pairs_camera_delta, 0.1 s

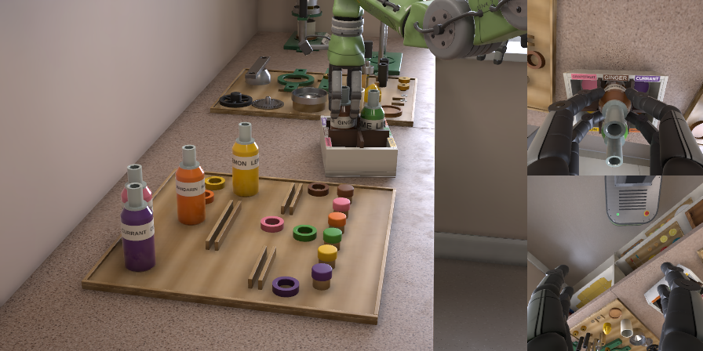R 479 -244 1483, 0 92 40, -76 26 -60, 126, tips 18 -74 147, 18 74 147, -18 74 147, -18 -74 147. L 156 -132 1507, -1 92 40, 1 -40 92, 27, tips 19 21 146, 18 -22 146, -18 -22 146, -18 21 146. Base. Camera 591, 0 -92 -40

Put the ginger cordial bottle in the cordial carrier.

R: position x=+0 y=+0 z=+0 rotation rx=+0.0 ry=+0.0 rz=+0.0 | L: position x=-1 y=+7 z=+3 rotation rx=+0.2 ry=+0.0 rz=+0.1 grip=-15 thumb thumb_x=-1 thumb_y=-16 thumb_z=-6 index index_x=+1 index_y=+22 index_z=-9 middle middle_x=+1 middle_y=+23 middle_z=-9 ring ring_x=+1 ring_y=-21 ring_z=-9 | base forward=+0 left=+0 turn_left=+0.0
